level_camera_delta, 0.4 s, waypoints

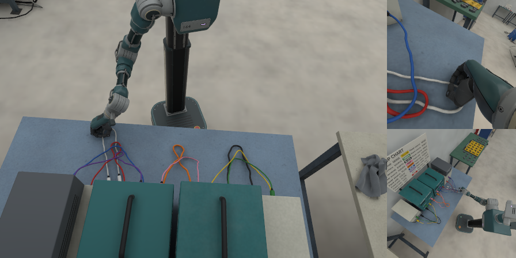R -353 1112 554, 2 95 -30, -100 1 -6, 0, tips 18 37 106, 19 51 108, 7 44 69, -10 40 62, -21 39 55. Base. Camera 1108, 7 87 49, 100 -8 0

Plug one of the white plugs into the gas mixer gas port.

R499499502501500500500t501510495i502491494m500500495r500500497l500501497 B500501500
